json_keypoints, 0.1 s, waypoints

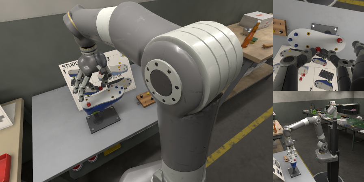R 501 199 265, 0 -1 -100, -36 93 -1, 10, tips 0 -19 176, 30 100 174, 0 15 178, -30 106 171. Base. Head -14 46. Camera 18 137 693, 68 -17 -72, -24 -97 0
{"arm": {"points": [500.6, 199.9, 385.3, 506.0, 185.2, 265.4, 495.1, 213.3, 265.2], "thumb": [0.0, -18.7, 175.5], "index": [30.3, 100.1, 173.5], "middle": [0.0, 14.7, 178.2], "ring": [-30.3, 105.8, 171.4]}, "base": [0.0, 0.0, 0.000], "head": [-0.245, 0.800]}

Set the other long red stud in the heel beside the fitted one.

{"arm": {"points": [495.0, 247.9, 382.1, 502.5, 241.4, 262.1, 488.0, 255.1, 262.1], "thumb": [0.0, -14.6, 174.7], "middle": [0.0, 8.5, 175.5], "ring": [-30.3, 105.4, 171.6]}, "base": [0.0, 0.0, -0.001], "head": [-0.235, 0.801]}
